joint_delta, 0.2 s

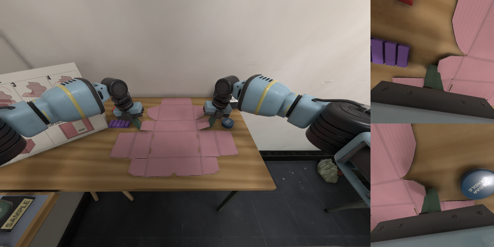R joints 117 22 -92 65 94 -78 41, 640 -129 16, 0 17 -99, 2 -99 -17, 0. L joints 116 33 -92 69 96 -78 35, 634 220 15, 0 -17 -98, 1 -98 17, 0. Torso joints 334. Base. Head -1 46. Camera 219 -1 455, 70 -1 -72, -1 -100 0

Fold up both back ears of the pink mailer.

R461546565513563545442500 L471537549496584540434501 B500500500 E500500
